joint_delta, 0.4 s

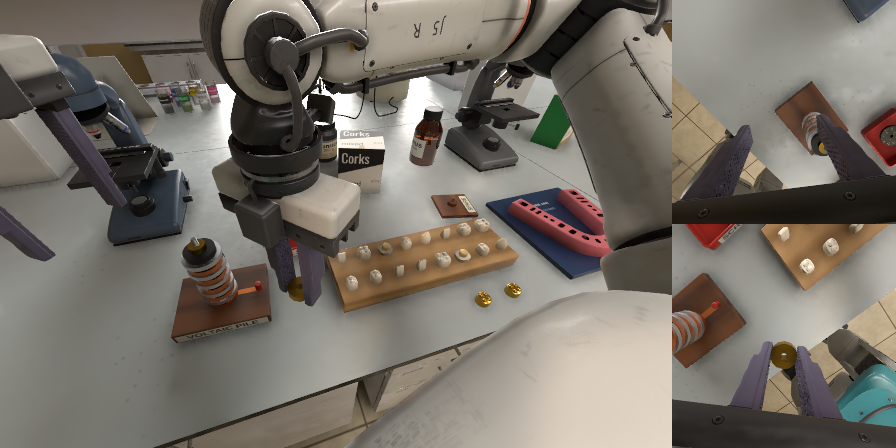R joints 119 35 -95 122 -64 88 -33, 326 -106 165, 0 0 -100, -88 -47 0, 29. L joints 115 20 -88 76 111 -105 -79, 486 89 251, 0 0 -100, 67 -74 0, 80. Torso joints 377. Base. Head -32 43. Camera 141 -44 451, 62 -39 -68, -53 -85 0

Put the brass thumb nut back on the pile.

R504463548410529562302471 L525622448523501496390500 B500500500
